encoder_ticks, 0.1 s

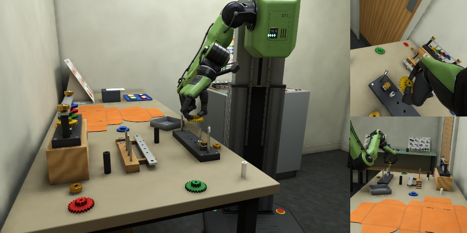R joints 0 30 129 -108 57, 415 -335 107, 0 0 -100, 62 -78 0, 11, tips 16 27 107, 18 61 108, 6 45 62, -10 43 55. Torso joints 715. Base. Camera 1191 -374 312, -97 -3 -24, -3 100 0
2053,2394,3520,821,2700,11,16,27,107,18,61,108,6,45,62,-10,43,55,715,0,0,2048

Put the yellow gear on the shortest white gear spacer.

2029,2376,3524,873,2655,0,16,29,105,19,55,105,6,45,62,-10,43,55,715,0,0,2048
